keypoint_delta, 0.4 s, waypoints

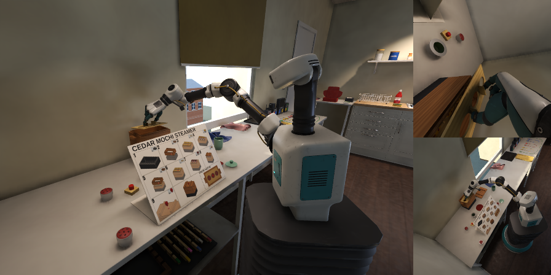R -317 280 1019, -49 83 27, -55 -5 -84, 38, tips 15 10 124, 15 80 126, 6 45 63, -10 43 56, -22 42 50. Base. Camera 1399, 0 34 94, 100 -1 0

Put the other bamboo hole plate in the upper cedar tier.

R481498528511505493518505525t501513499i501488499m500499500r500499500l500500500 B500500500
